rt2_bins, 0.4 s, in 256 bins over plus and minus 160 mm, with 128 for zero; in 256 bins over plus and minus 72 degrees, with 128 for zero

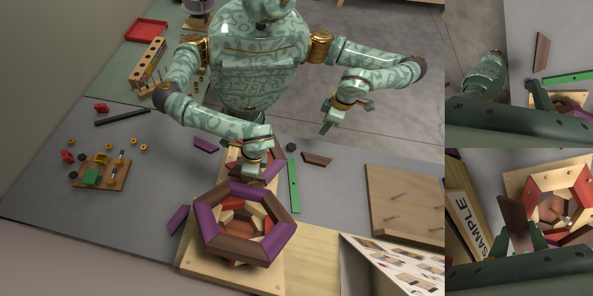R 571 -68 145, -2 -1 -100, -97 23 2, 36. L 402 236 146, 1 -1 -100, 87 -50 1, 49. Base. Camera 852 -160 790, -50 2 -87, 4 100 -1

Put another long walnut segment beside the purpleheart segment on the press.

0 132 132 125 128 128 125 193 128 128 128 128 128 128 140 128 128 128
